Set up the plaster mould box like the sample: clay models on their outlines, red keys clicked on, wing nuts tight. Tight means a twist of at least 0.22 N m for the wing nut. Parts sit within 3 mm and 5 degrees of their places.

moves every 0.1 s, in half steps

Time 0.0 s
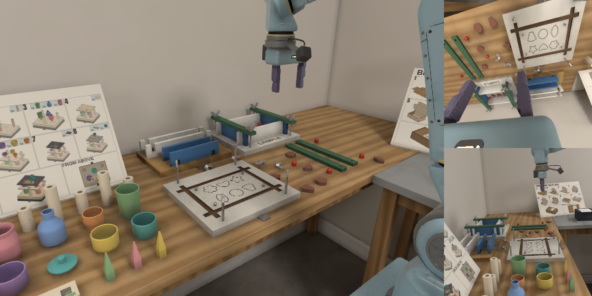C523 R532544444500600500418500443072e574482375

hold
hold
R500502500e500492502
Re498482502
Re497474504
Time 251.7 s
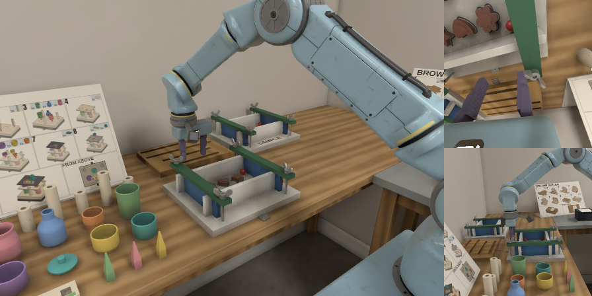C523 R473592450500600501418501443050e527500403

R459502458500474500500
R445502490500474498500
R449502525500474500500
R475500548500474500500
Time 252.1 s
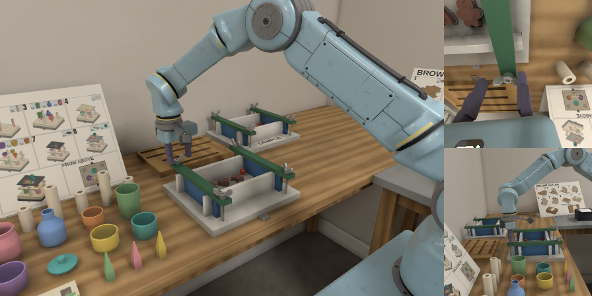C523 R465592446501600501429502429050e523505403

R508500558500474500500
R537500541500472500500
R557500512500472500500
R551500477500474500500
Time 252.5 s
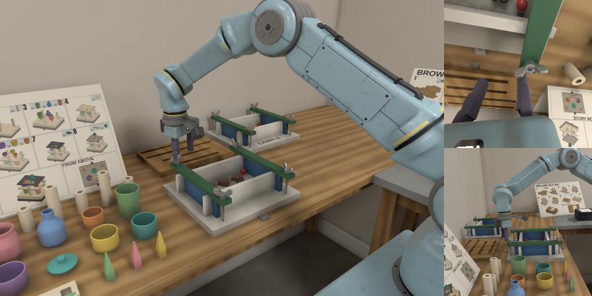C523 R468592455501600501445501416050e527506408

R527500450500474500500
R494502446500474500500
R462500465500474500500
R454502483500490500500
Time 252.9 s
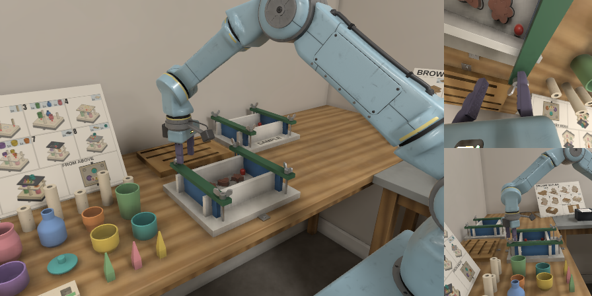C523 R469592446500600501465501406050e528501405

R470504497500524500500
R487504502500536500478
R497502504500520500500
hold
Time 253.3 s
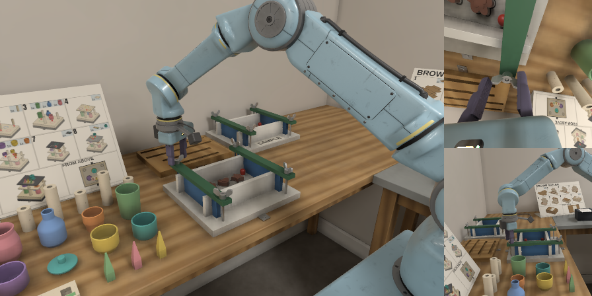C523 R465593445501600501451501413037e525504404

hold
hold
hold
R498500500500520500500
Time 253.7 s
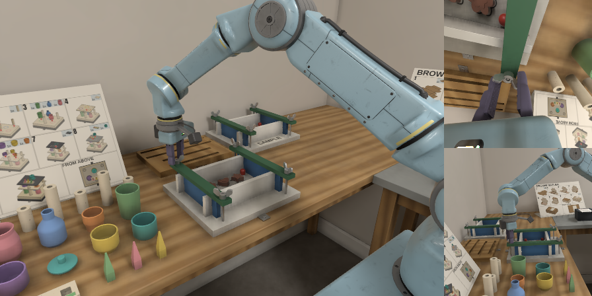C523 R465593446501600501449501414028e525504404

R495500503500556500500
R493500505498578500500
R495500507500584502500
R495500507500588502500
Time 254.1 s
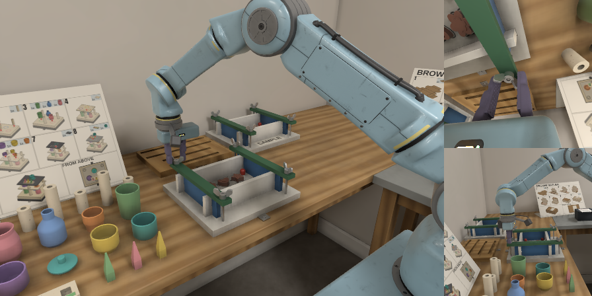C523 R464593447500600501410501456028e522505401

R497502508500586500500
R498502510500586500500
R499500508500586500500
R499500506498566500500
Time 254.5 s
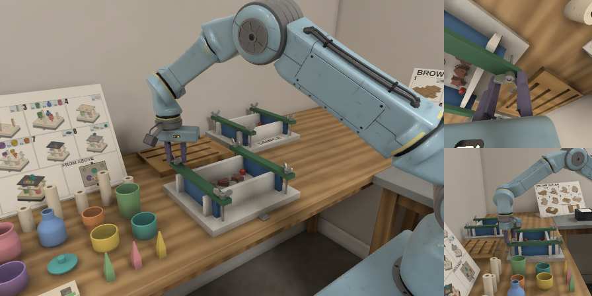C523 R464593450501600501402501518028e518507398

R500500502500530502500
hold
R498500498500500500500
hold
hold
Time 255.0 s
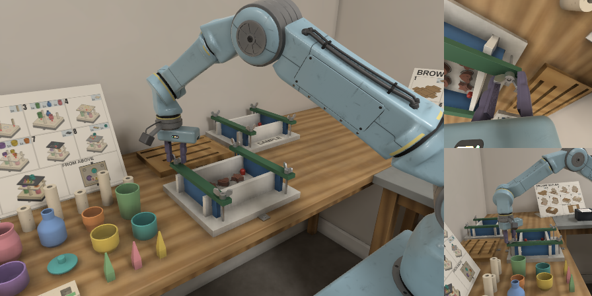C523 R464593450500600501403500525028e517508397

R500498502500530500500
R501496506500554500500
R499494504500538500500
R500494502
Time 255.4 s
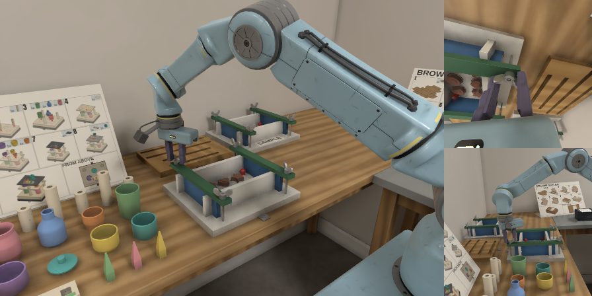C523 R464593451501600501412500548029e516509396

R500494500498504500500
hold
R498494500500502500500
R500494500500508500500
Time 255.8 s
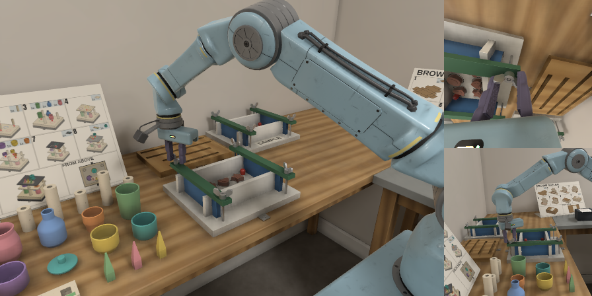C523 R464593451501600501413500549029e516509396

R502496502500534500500
R503496505500558500500
R503496505500544500500
R502496500500518500506
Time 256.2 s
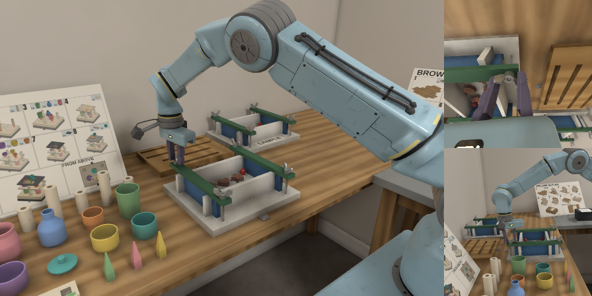C523 R465593452501600501430500571029e515510395

R498496500500492500500
R498492498500478500500
R503480494500480500500
R509468485500484498493
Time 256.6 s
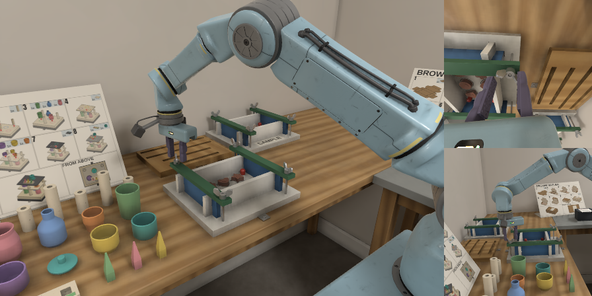C523 R465589451500600501421500562035e516508395

R528472456500460498500
R550484426500430500500
R562490408500412500500
R563492402500406498500
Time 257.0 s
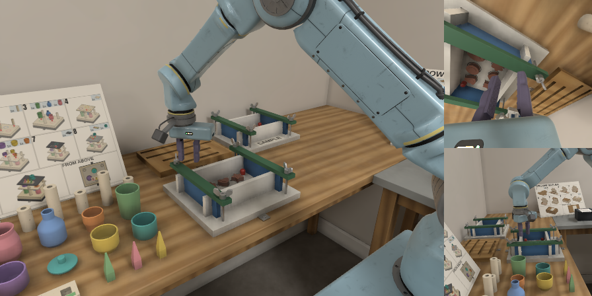C523 R476586434500600501401500512028e525493388

R565492400498404498500
R567490400498404498500
R567492400500402498500
R563494402500406500500
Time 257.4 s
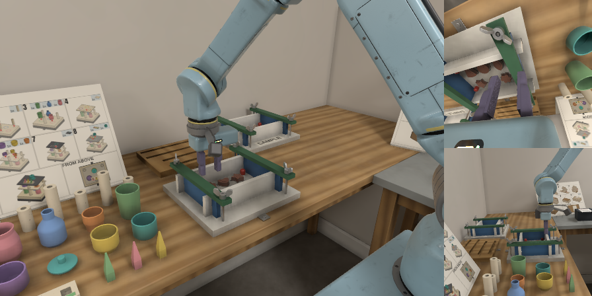C523 R490584412500600501419501442028e539479381

R553510422498426500500
R538528448498448498500
R517540473500472498500
R506538491500500500500
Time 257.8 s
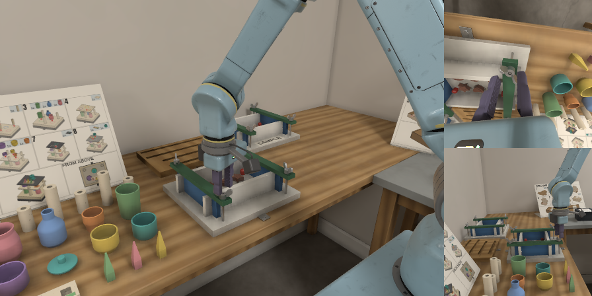C523 R497590402501600501442501419028e543475379

R497524506500546500500
R492508509500588500500
R492500511500606500500
R494500513500608500500
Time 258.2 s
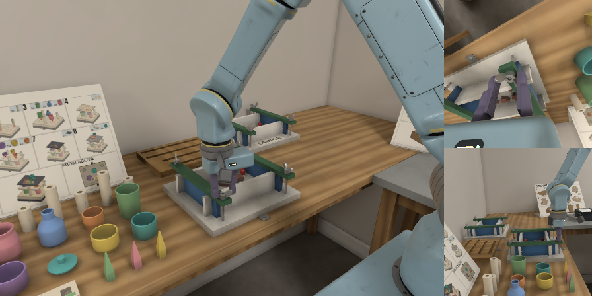C523 R495592404501600501405501470029e539477376

R497500514500608500500
R499500514500602500500
R500500510502562500500
R501500504502520500500
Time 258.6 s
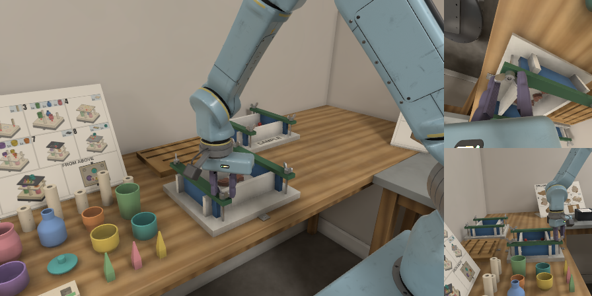C523 R495592406501600501404501528029e535479371

R502500502500504500497
R502500502500500500508
hold
R500500502500500500490
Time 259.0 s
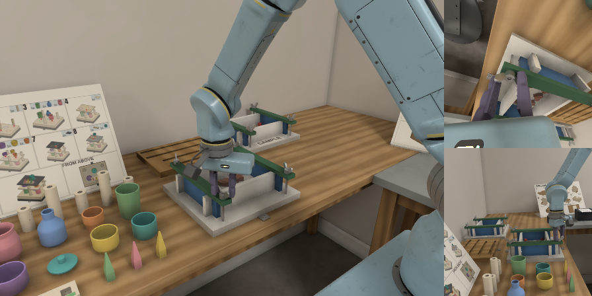C523 R495592406501600501404501528028e535479371

hold
hold
R499500504500540500503
R499500504500560500500
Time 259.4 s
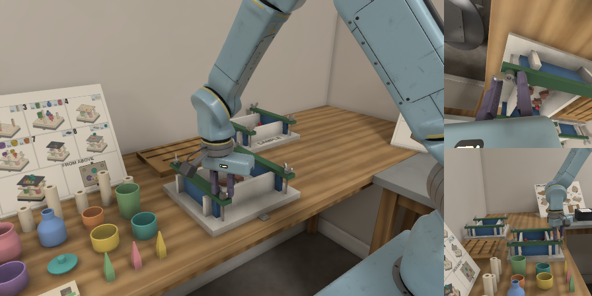C523 R495592407501600501411500546028e534479371

R500500502500534500500
hold
hold
R502500502500526500500
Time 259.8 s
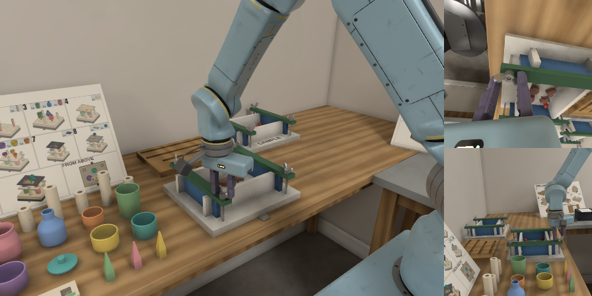C523 R495592407501600500416500555028e533479369

R503500505500546500500
R502500502500534500500
hold
hold
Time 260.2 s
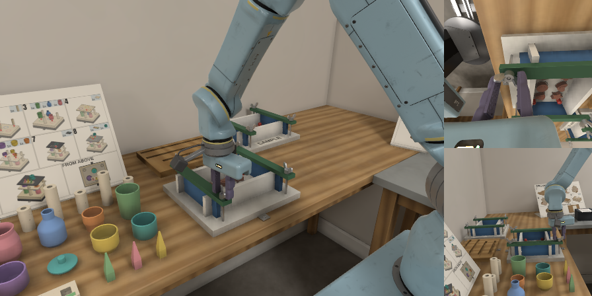C523 R496592408501600500428500570028e532480368

R498500498500490500506
R498496498500478500500
R498482498500484500500
R500464500
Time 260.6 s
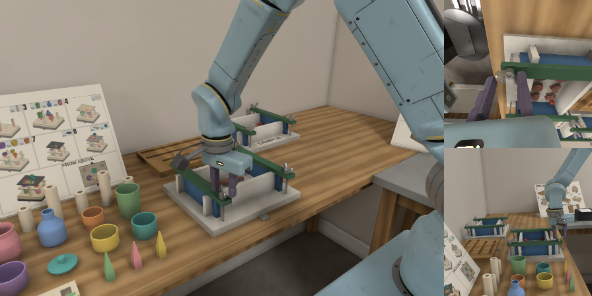C523 R496591407501600500421500562034e534479368

R497440508497502504500
R493422515493504507537
R491412529486508510500
R487412536483510513500
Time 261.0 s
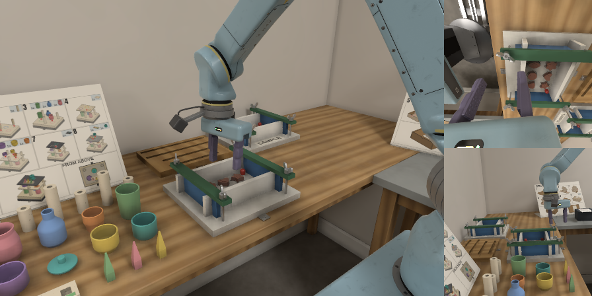C523 R494572412495600493424500565060e543473368

R485416540483510515500
R487418536483510517500
R491440529485508514500
R492462519490506508500
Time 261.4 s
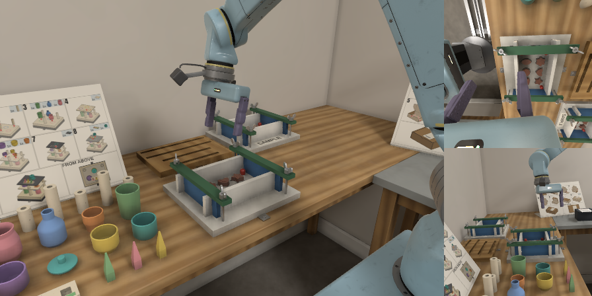C523 R492557419483597483429500570071e549471373

R494482509
hold
R500500500
hold
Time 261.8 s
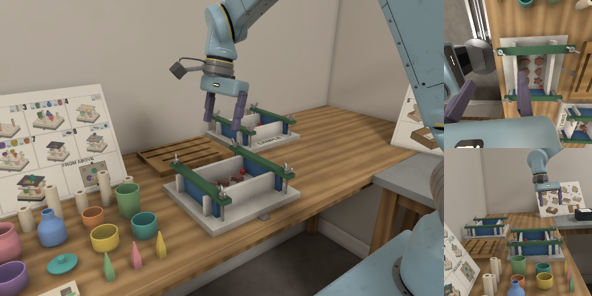C523 R491555419482597482429500571071e550471374

hold
hold
hold
hold
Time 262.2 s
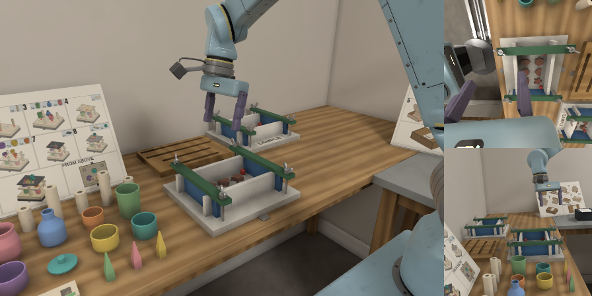C523 R491555419482597482429500571071e550471374

hold
hold
hold
hold
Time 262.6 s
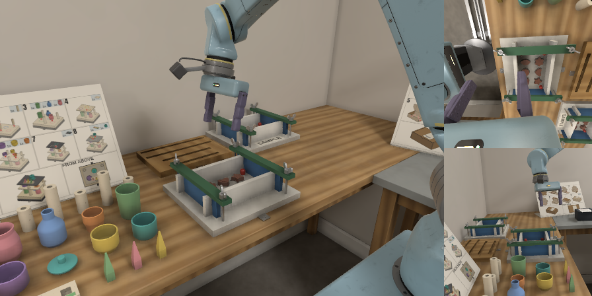C523 R491555419482597482429500571071e550471374

done
